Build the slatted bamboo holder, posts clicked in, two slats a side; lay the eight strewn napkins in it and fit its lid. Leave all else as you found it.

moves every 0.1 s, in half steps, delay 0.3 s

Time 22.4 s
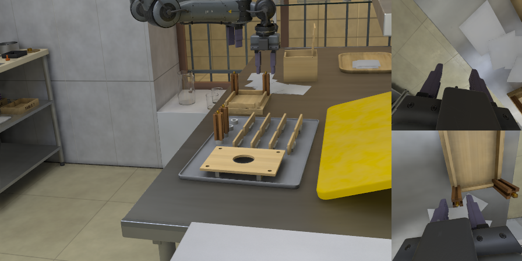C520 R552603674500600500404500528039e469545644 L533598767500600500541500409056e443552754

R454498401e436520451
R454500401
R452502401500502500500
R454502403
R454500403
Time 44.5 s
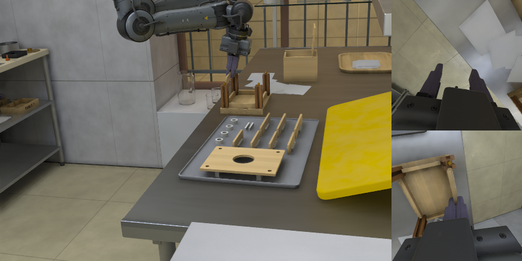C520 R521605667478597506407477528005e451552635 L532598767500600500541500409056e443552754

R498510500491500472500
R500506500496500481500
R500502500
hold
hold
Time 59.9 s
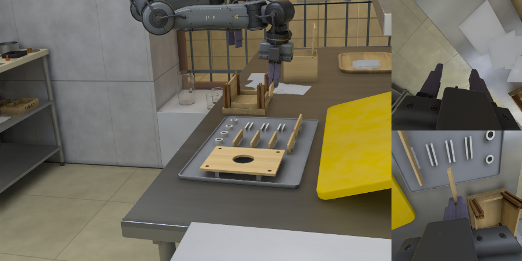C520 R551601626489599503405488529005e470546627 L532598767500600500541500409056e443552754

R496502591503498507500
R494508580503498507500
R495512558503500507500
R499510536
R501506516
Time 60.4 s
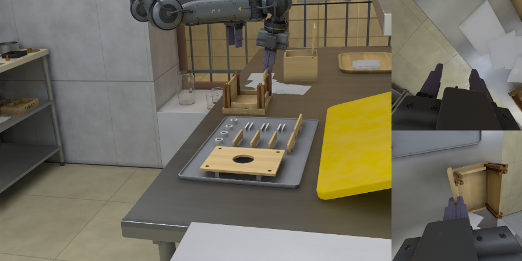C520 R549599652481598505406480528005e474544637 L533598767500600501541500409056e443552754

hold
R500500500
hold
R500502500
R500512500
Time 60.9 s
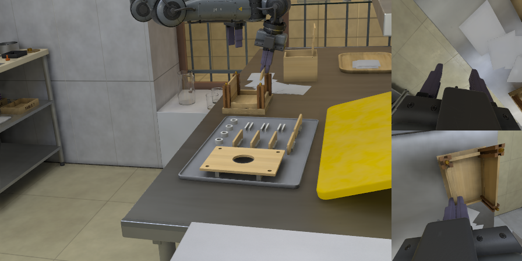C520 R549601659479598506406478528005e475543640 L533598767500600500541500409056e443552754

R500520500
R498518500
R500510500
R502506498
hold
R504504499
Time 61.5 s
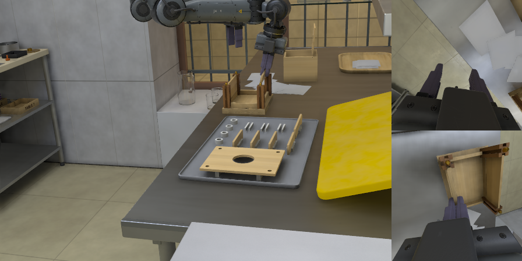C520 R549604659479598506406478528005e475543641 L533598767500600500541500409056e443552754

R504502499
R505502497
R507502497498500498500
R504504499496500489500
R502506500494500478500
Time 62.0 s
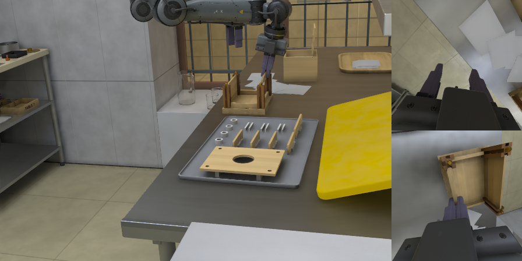C520 R550605659478597506407477528005e476542642 L532598767500600500541500409056e443552754

R498510500493500472500
R498510500492500470500
R500504498494500480500
hold
hold
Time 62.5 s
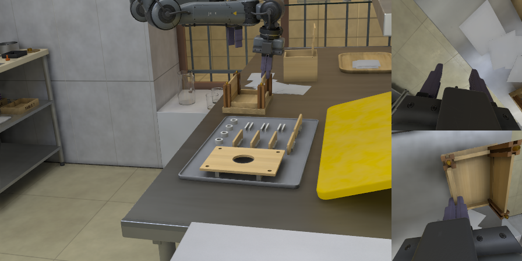C520 R550606659494600502404493528005e467547640 L532598767500600500541500409056e443552754

R502500500
hold
R502504500
R500520500
R500538500e491502515
R500546500
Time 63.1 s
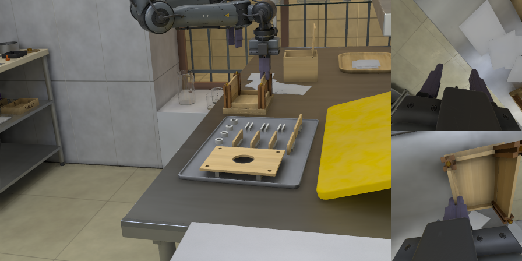C520 R550607659499600500404499528005e466547639 L532598767500600500541500409056e443552754

R500542500
R500532502
R500522500500500500521
R500512500
hold
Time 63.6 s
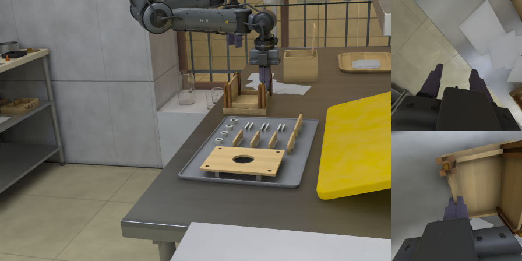C520 R550617659499600500404499528005e465547644 L533598767500600500541500409056e443553754

R500500500
hold
hold
R500494500
R500468498
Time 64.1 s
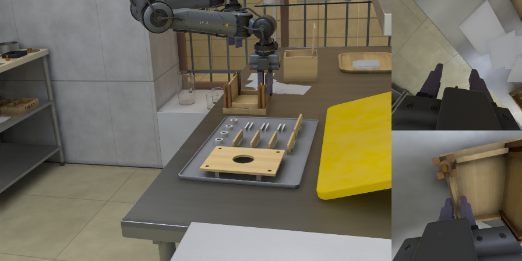C520 R550619659499600500404499528026e465547644 L533598767500600500541500409056e443553754

R501438496
R504424480
R510428459
R516456430
R520486406500502500500
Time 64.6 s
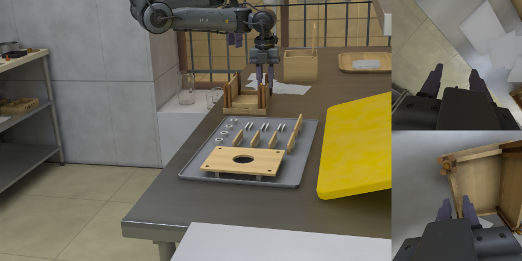C520 R550609658500600500404500528026e465548639 L532598767500600500541500409056e443553754

R522500396
R524500397
R524500397
R522500396500502500500
R522500398
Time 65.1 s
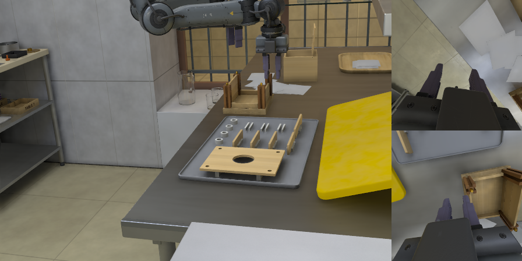C520 R555602636500600500404500529026e468547631 L532598767500600500541500409056e443553754

R522502398498502500500
R522512398
R521526404
R517550426500502500500
R512568449
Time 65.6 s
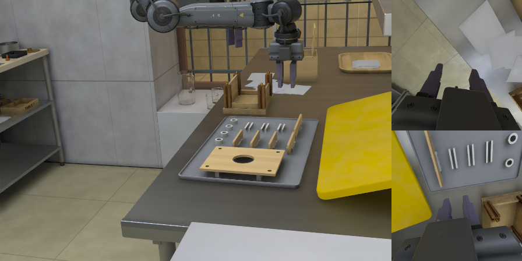C520 R561602607499600500405499530026e476543624 L533598767500600500541500409056e443553754

R505564476
R502548492
R500526498
R500508500
hold
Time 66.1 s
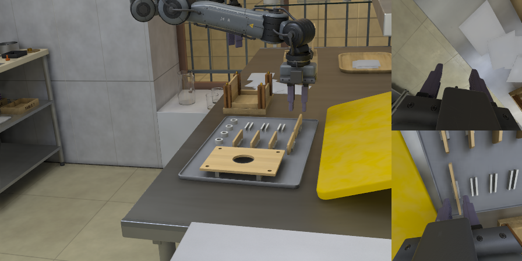C520 R564616592499600500405499531026e484538622 L533598767500600500541500409056e443553754

hold
R500516500
R500532498
R498534498
R498528498
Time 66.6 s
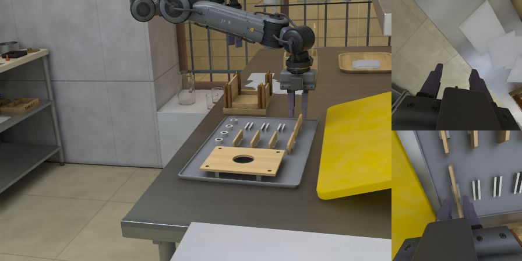C520 R564620592499600500405499531026e485537622 L533598767500600500541500409056e443553754

R498516500
hold
hold
R500502500500500500474
hold
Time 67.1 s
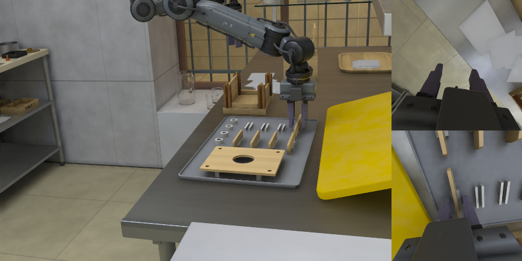C520 R564626592499600500405499531026e487535621 L533598767500600500541500409056e443553754

hold
hold
hold
hold
R500494502
R498472512
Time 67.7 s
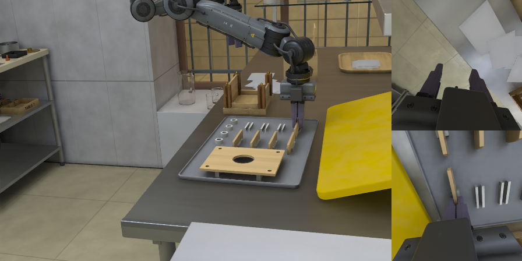C520 R564626592499600500405499531005e488535621 L533598767500600500541500409056e443553754

R495450526500500502500
R488442553501500506500e462526517
R483440574502500509500
R482438584504498509500
R481440586504498509500
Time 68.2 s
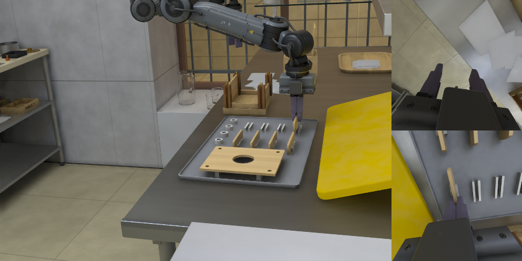C520 R563618596499600500405499531005e482540624 L532598767500600500541500409056e443552754

R481446588504498511500
R480456592504498511500
R479466596502498509500
R478478600502500509500
R476490601504500509500
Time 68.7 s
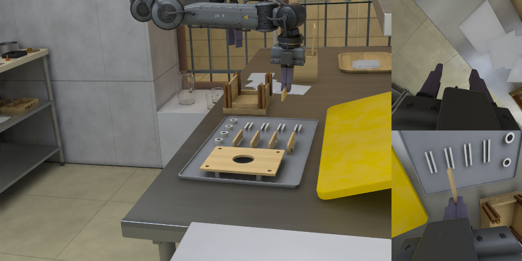C520 R558603619491600503405490530005e476543628 L532598767500600500541500409056e443552754

R478496602504498509500
R479502596502498509500
R483508586502498509500
R488512563503500507500
R492510539
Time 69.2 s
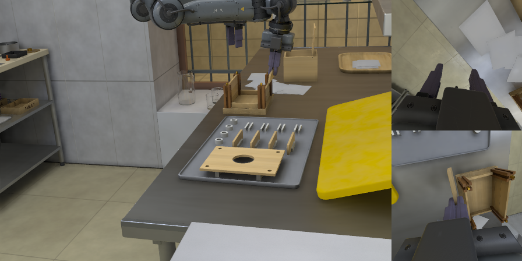C520 R552598646483598505406482528005e475544635 L532598767500600501541500409056e443552754

R497506518
hold
hold
hold
R500512500
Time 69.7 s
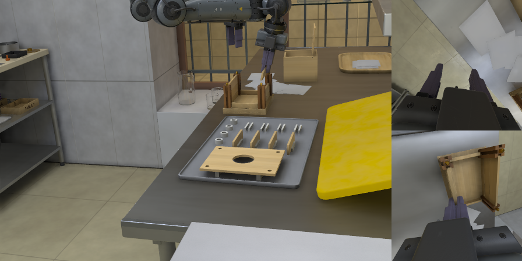C520 R550601659479598506406478528005e475543640 L532598767500600500541500409056e443552754

R500520500500498500500
R500518500
R500510500
R502504498
R504504499
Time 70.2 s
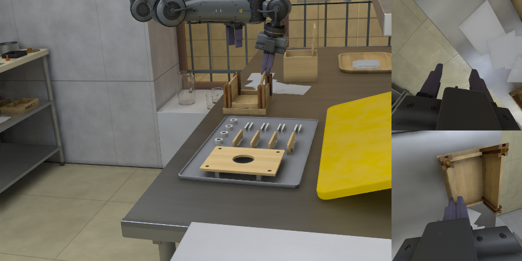C520 R550604659479598506406478527005e475543641 L532598767500600500541500409056e443552754

R504504499
R504502499
R507502497
R507502497498500498500
R504504499496500489500
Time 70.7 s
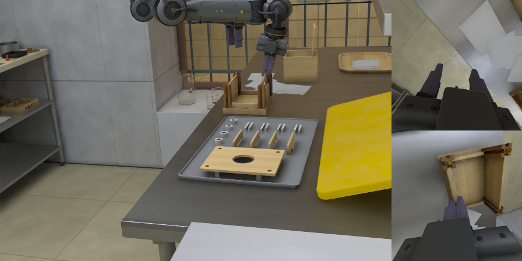C520 R550604659478597507406477527005e476542642 L532598767500600500541500409056e443552754

R502506500494500480500
R498510500493500472500
R500510500492500470500
R500506498494500480500
R502502498498500491500
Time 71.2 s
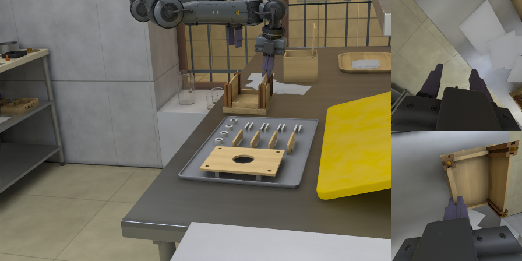C520 R550606659491600503404490528005e470545640 L532598767500600500541500409056e443552754

hold
hold
hold
R504510499
R504522499
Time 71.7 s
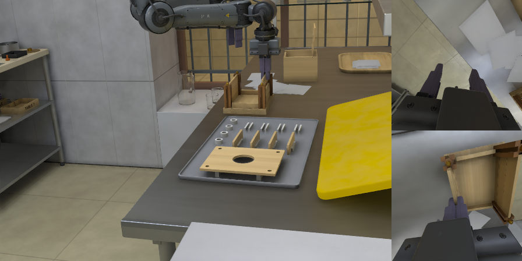C520 R550607659499600500404499528005e466547639 L532598767500600500541500409056e443552754

R502522500
R500518500500500500521
hold
hold
R502500500
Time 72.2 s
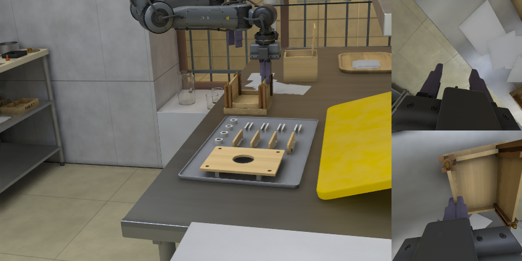C520 R550611659500600500404500528005e465547642 L532598767500600500541500409056e443552754

hold
R500500500
R500496500
R500470500
R497444493
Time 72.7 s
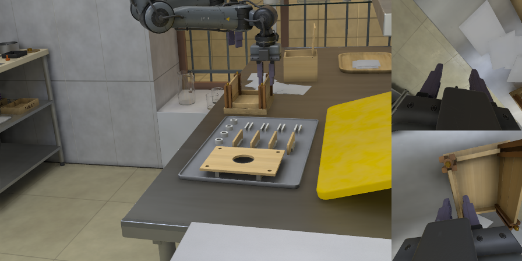C520 R550611659499600500404499528026e466547642 L533598767500600500541500409056e443552754

R487452461
R474478426
R465494408
R465498406500502500500
R467500406
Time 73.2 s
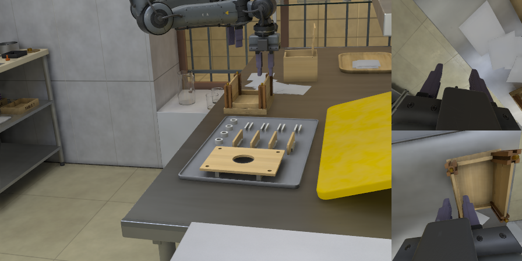C520 R548602650500600500404500528026e463549633 L533598767500600500541500409056e443552754

R466502404
R466502404
R466500404
R466500404500502500500
R465500406
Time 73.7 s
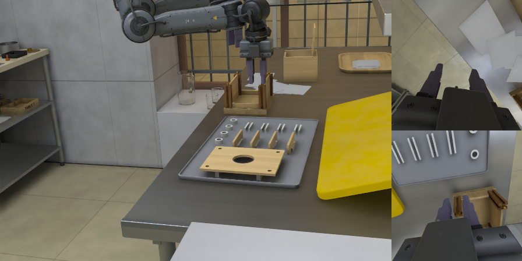C520 R538602624500600500404500529026e451551624 L532598767500600500541500409056e443552754

R467500406
R468500404
R468500404498502502500
R465504406
R465514408
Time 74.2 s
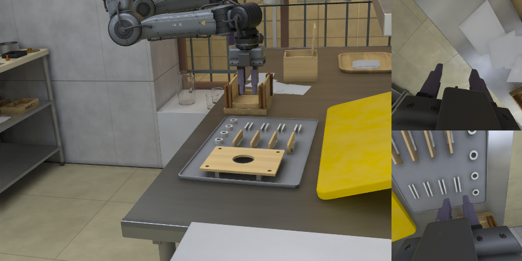C520 R529602598500600501404500530026e445552621 L533598767500600500541500409056e443552754

R468528414500502500500
R478550435
R486566457
R492562478
R497546493
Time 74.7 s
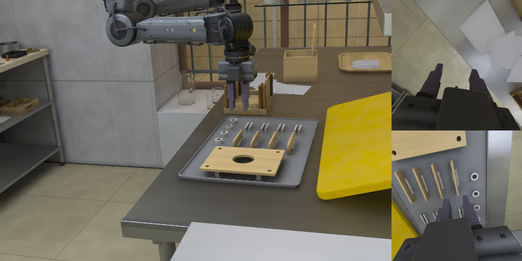C520 R521608574500600501405499531026e447552621 L532598767500600500541500409056e443552754

R500524498
hold
hold
hold
R500516500
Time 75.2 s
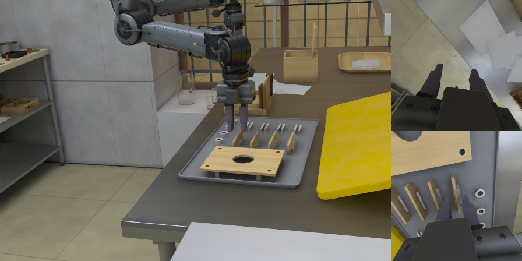C520 R519618571500600500405499531026e450552624 L533598767500600500541500409056e443552754

R500532500
R500536502
R498528500500500500474
R498516498
R500504498
hold
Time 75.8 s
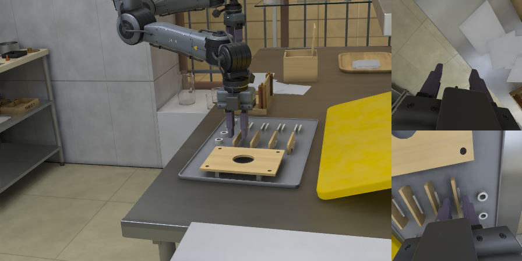C520 R519625571499600500405499531026e453551626 L533598767500600500541500409056e443552754

hold
hold
hold
hold
R500496502
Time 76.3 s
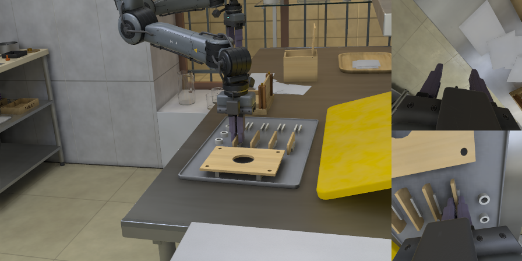C520 R519626571499600500405499531005e453551626 L533598767500600500541500409056e443552754

R501480506498498500500
R505462517498492500500
R511454547500478502500
R515454578499466506500
R518456593497460506500
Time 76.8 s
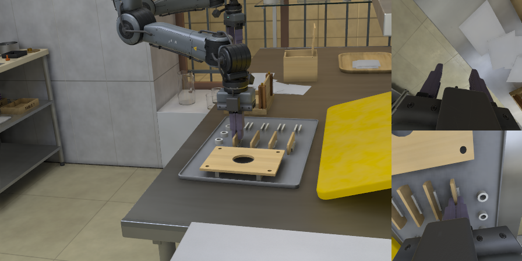C520 R520621573500600499404500529005e450552626 L533598767500600500541500409056e443552754

R518458595499460506500
R518458593499460506500
R518458593499460506500
R518462597499460506500
R522466598499460506500
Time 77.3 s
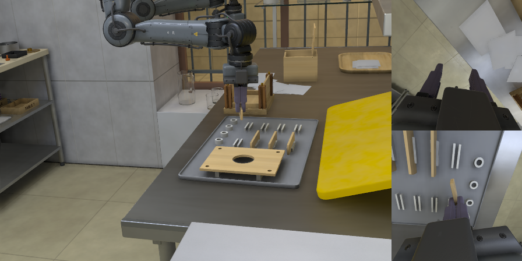C520 R524609597495600496400495493005e441552621 L532598767500600500541500409056e443552754

R524472598497458506500e521498496
R523476600497458506500
R521482602499458506500
R523486600499456506500
R523492600499456506500
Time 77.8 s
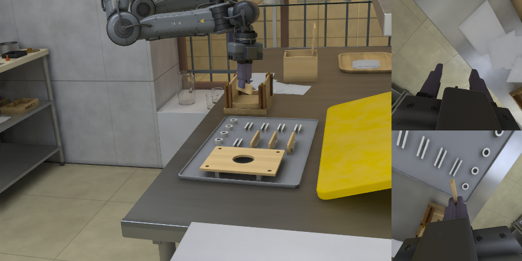C520 R530600624492599490411489456005e445551618 L532598767500600500541500409056e443552754

R523496602497458506500
R522498604497460506500
R523498602499460506500
R521500600499458506500
R520500594499458506500
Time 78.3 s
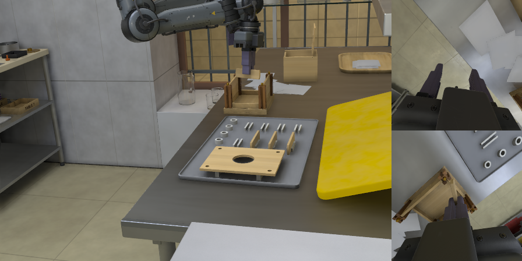C520 R536598652492598484436482425005e458550624 L532598767500600501541500409056e443552754

R517504581499464504500
R516508566499470504500
R511510549500480502500
R507510538500490500500
R504508519500496500500
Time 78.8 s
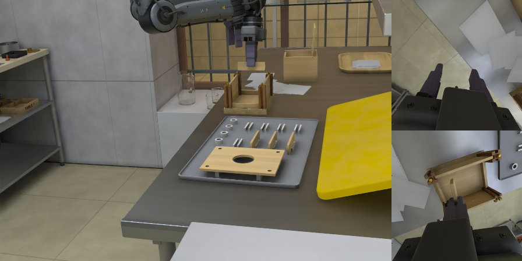C520 R541599676493598479468478408005e469546637 L533598767500600501541500409056e443552754

hold
hold
R498500500
hold
hold
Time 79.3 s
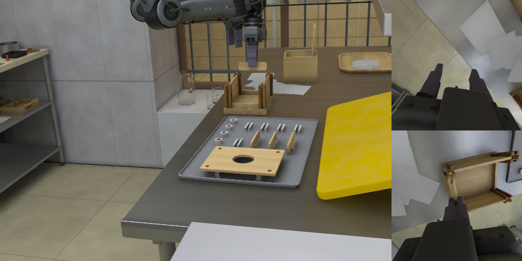C520 R542601681494598479473478406005e471545641 L533598767500600500541500409056e443552754

R500510498
R500520498
R500520500
R500512500500498500500
R502504502
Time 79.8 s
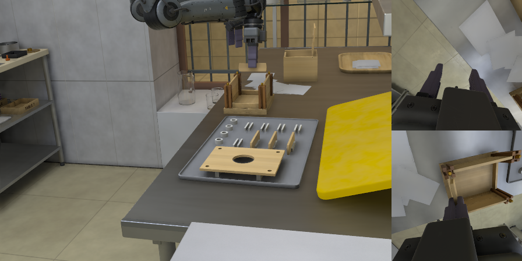C520 R542603681494598479472478406005e471545641 L533598767500600500541500409056e443552754

hold
R501504504
R501504506
R501504506
R501504506502500498500
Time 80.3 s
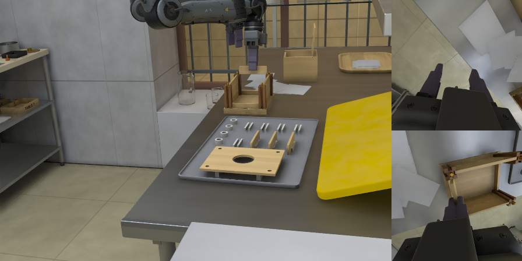C520 R542604681494597479473478406005e471545641 L533598767500600500541500409056e443552754

R499506506511500496500
R499508504522500494500
R498510502528500493500
R500510502530500492500
R500508502522500492500
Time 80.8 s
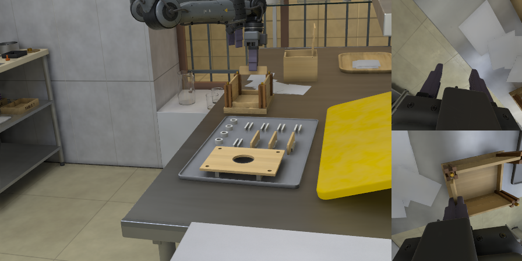C520 R542605681495599485473485405005e468546641 L533598767500600500541500409056e443552754

hold
hold
R501520504
R501542504500500500500
R500546502
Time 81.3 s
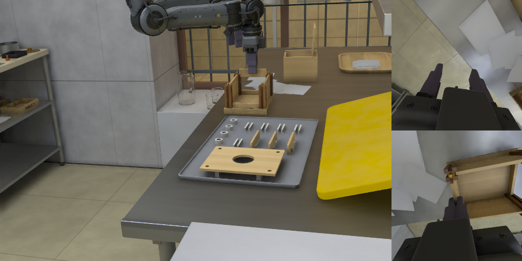C520 R542607681500600500472500404005e460549642 L533598767500600500541500409056e443552754

R500540502
R500532502
R500522502500500500521
R500512500
hold
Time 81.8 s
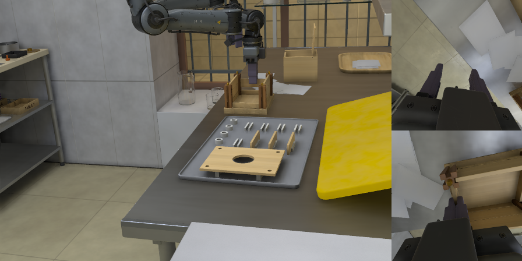C520 R542617681500600500472500404005e461548643 L533598767500600500541500409056e443552754

hold
hold
R500500500
R500496500
R501472496500504500500
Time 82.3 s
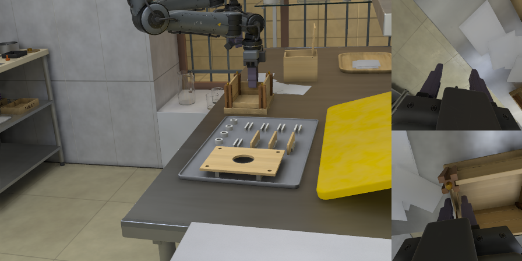C520 R542619681500600500472500404026e461548643 L532598767500600500541500409056e443552754

R498446487500508500500
R497430465500516500500
R495428442500524500500
R492452425500534500500
R492478415500540502500
